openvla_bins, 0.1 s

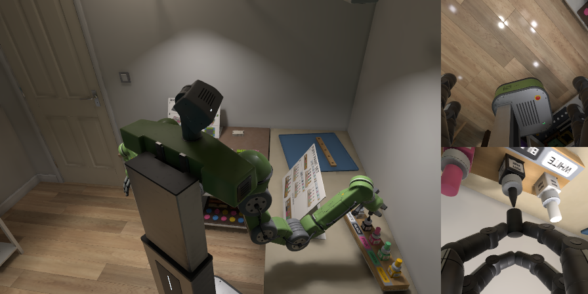R 670 262 1175, 59 43 68, -49 -48 73, 11, tips 18 -12 145, 18 15 146, -18 5 142, -18 -5 142. L -450 221 1498, 5 84 54, 84 -33 43, 126, tips 18 74 147, 18 -74 147, -18 -74 147, -18 74 147. Base. Camera 1061, -5 -84 -54

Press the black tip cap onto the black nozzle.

128 128 128 128 128 128 0 128 128 128 128 128 128 128 128 128 128 128 128 128 128 128 128 128 128 255 128 128 128 128 128 128 128 128 128 128 128 128 128 128 128
